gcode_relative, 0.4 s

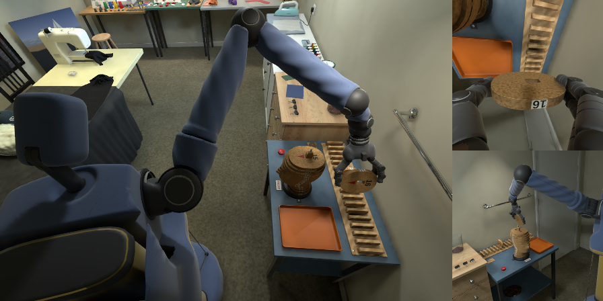R 67 -924 291, -39 -13 -91, -19 -96 22, 124, tips 0 -75 178, 15 66 179, -15 76 178. Base. Camera -281 -339 1060, 63 -9 -77, -20 -98 -5

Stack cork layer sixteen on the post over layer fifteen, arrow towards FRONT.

G91 G1 X46.8 Y31.7 Z44.4 A6.4 B21.8 C1.6 S109.2
